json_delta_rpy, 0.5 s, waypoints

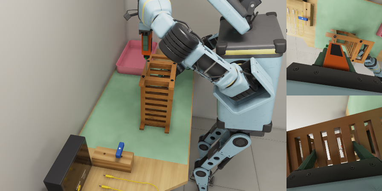R 398 -31 186, 35 94 0, 0 0 -100, 102. L 432 135 509, -1 2 -100, 10 -100 -2, 42. Base. Camera 163 1034 992, 23 -73 -64, -95 -30 0

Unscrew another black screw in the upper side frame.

{"right": {"position": {"x": -1.6, "y": 2.0, "z": -1.1}, "rotation": {"roll": 0.1, "pitch": -0.3, "yaw": 0.5}, "grip": 0.60}, "left": {"position": {"x": -111.4, "y": -12.3, "z": -2.7}, "rotation": {"roll": 0.0, "pitch": 0.1, "yaw": -0.1}, "grip": 0.29}, "base": {"forward": 0.0, "left": -0.1, "turn_left": 0.0}}
